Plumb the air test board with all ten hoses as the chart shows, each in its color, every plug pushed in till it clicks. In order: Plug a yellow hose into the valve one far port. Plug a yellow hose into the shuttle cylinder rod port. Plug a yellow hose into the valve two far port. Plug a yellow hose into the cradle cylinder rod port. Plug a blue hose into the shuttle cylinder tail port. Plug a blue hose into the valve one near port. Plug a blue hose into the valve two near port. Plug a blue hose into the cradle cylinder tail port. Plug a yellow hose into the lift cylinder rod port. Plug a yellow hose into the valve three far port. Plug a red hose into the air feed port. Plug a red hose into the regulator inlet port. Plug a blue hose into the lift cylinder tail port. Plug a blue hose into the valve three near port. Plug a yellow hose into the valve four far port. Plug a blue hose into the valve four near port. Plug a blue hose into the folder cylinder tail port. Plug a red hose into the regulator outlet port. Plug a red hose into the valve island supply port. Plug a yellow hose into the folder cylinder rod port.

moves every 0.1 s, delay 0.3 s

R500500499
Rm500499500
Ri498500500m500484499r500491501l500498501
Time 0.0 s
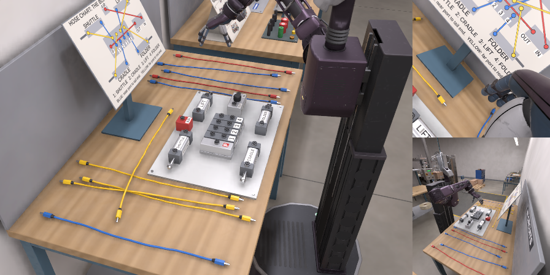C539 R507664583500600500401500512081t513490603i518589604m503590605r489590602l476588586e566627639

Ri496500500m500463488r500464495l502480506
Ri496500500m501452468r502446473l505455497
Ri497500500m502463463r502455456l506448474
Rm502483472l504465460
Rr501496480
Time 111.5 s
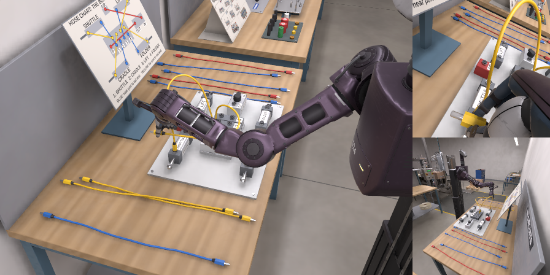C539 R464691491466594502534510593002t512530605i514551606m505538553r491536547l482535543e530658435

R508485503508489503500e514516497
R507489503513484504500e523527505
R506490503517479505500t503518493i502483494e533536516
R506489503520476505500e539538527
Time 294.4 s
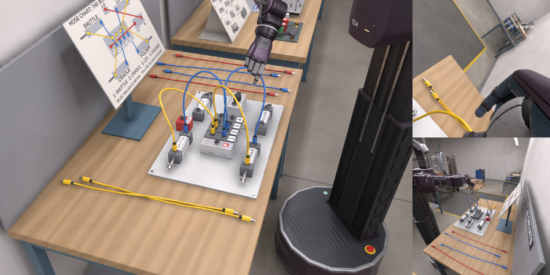C539 R533655509479598496474491404012t513522605i512556605m506537562r492534555l482533550e544611600

B544556443
B545557443
B546558442
B545557442
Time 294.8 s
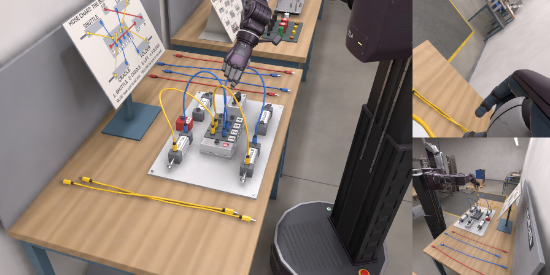C539 R516656501478598500459491409012t513522605i512556605m506537562r492534555l482533550e540611589

B543555444
B542554445
B540552448
B538549451
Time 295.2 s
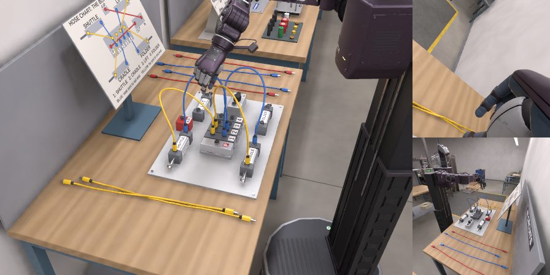C539 R495656496479598504444491418012t513522605i512556605m506537562r492534555l482533550e535611579

B535546454
B532542458
B528538463
B524532469
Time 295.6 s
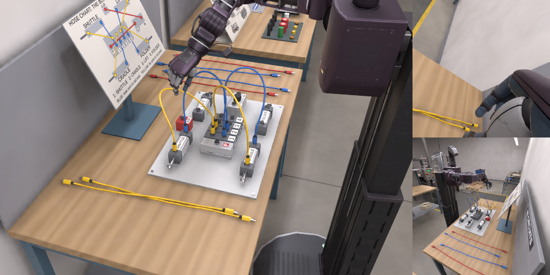C539 R477656495480598507432491427012t513522605i512556605m506537562r492534555l482533550e529611571

B520526473
B515520480
B510514486
B506508492
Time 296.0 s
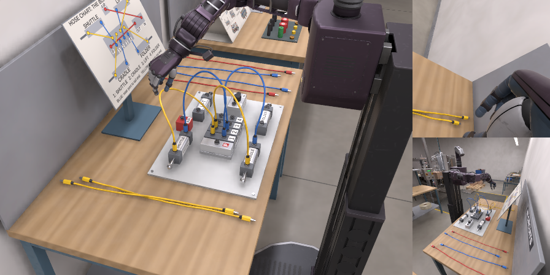C539 R465656495480598509426491434012t513522605i512556605m506537562r492534555l482533550e525611566

hold
hold
hold
hold
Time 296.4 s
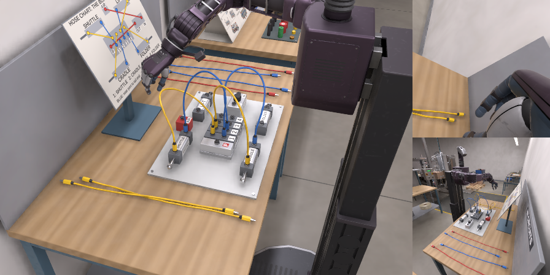C539 R462656496481598509424491436012t513522605i512556605m506537562r492534555l482533550e523611565

hold
R504507495496502503500t500498500i500502500
R510515492491504506500
R520524487486504508500i500502500
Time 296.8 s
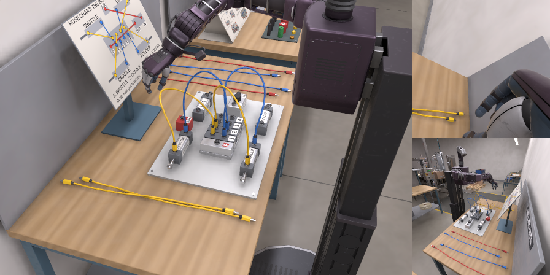C539 R463656496481598509424491436012t513522605i512556605m506537562r492534555l482533550e523611565

R529529481482502509500
R538530473479496506500
R544529467478489502500
R546527463480482496500e519531504
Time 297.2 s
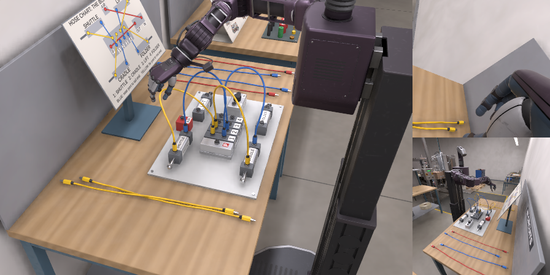C539 R469664491471595493423473443014t513520605i513558605m506537562r492534555l482533550e529625569

R545526463485477490500
R541526464492474484500
R538528465498473481500
R533533467505475479500
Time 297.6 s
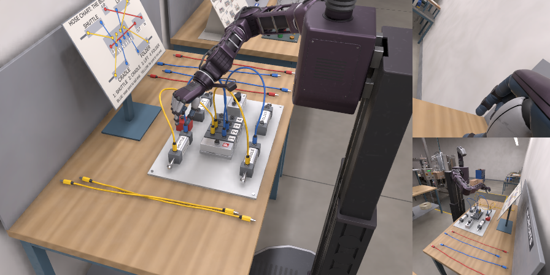C539 R487675477480591463434459437015t513520605i513558605m506537562r492534555l482533550e536639570

R529540470511477478500
R523549475515481480500e439429401
R515555482517486484500e456452389
R510552489515490490500
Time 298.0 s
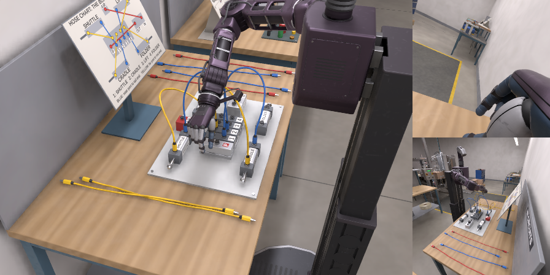C539 R503689463520591465452478415015t513520605i513558605m506537562r492534555l482533550e517623555

R508546493511493494500
R506542496508495496500e501539484
R504541498505498497500e505544497
R502542498e508544500
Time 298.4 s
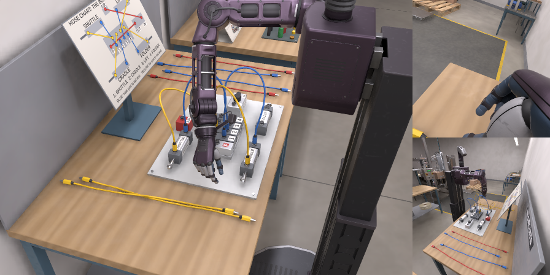C539 R509710458539591487465502406015t513520605i513558605m506537562r492534555l482533550e506614521

R502536498501500500500e508537499
R501526498e507527499
R501515499
hold
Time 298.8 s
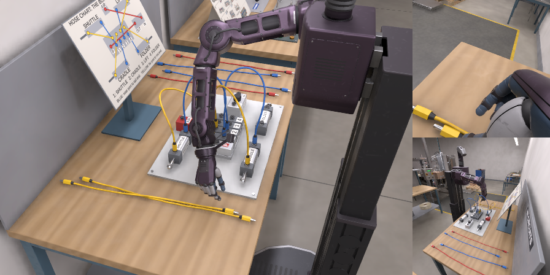C539 R510726458543590492467507406015t513520605i513558605m506537562r492534555l482533550e508631520

hold
hold
hold
R504507497500500499500
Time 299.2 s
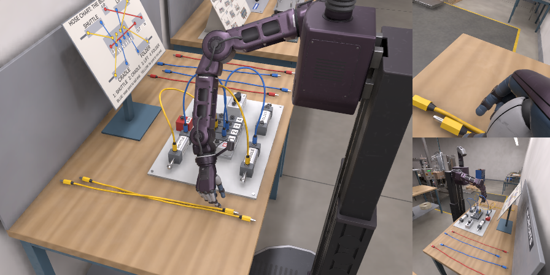C539 R510729457542590492467507406015t513520605i513558605m506537562r492534555l482533550e509635520

R509514495500499499500
R512518494499498498500e508521498
R511516494e509521500
R509511496e506514501
R508505499500500500500e503506502
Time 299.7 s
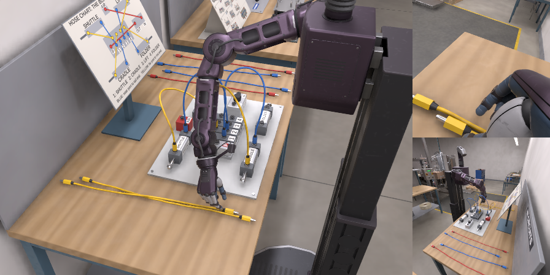C539 R512733456543590492468507406015t513520605i513558605m506537562r492534555l482533550e511640519

R506501502e501502505
R505499505e501501508
R504499507e501500509
R503500508e501500510
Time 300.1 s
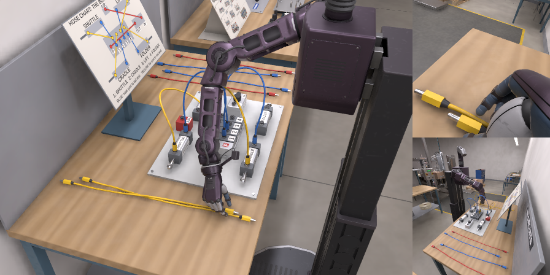C539 R516737455545589492469507405015t513520605i513558605m506537562r492534555l482533550e513644520

R503500509e501501510
R503501507e502501510
R502503503
R500507498
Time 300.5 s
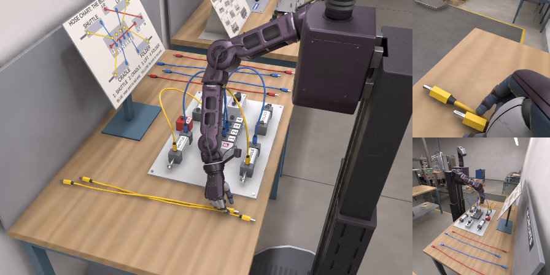C539 R517737458544589492469507405015t513520605i513559605m506537562r492534555l482533550e513644524

R499508495
R499509495
R500508497i499504501
Ri498507502
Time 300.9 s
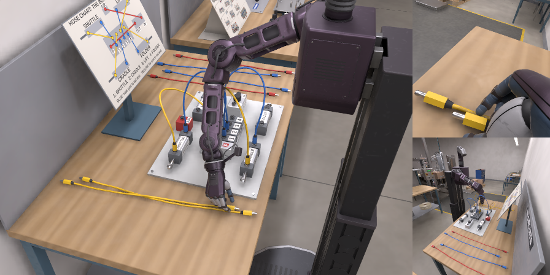C539 R517738459545589491469506405013t513520605i513556605m506537562r492534555l482533550e514646524

Ri498510503
Ri498512503
Ri497513503
Rt500507500i499503503e503506501
Ri499502502
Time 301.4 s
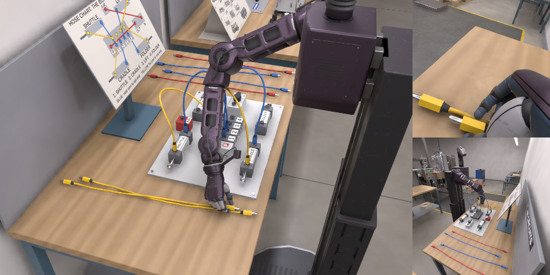C539 R517738458545589491469506405011t513520605i514551603m506537562r492534555l482533550e514647523

Rt500507500i499501502
Rt500503499i499504501
R502507502t501510497i500497500m500500499r500500499l501500499
Rt501511497m500500498r500500498l501500498
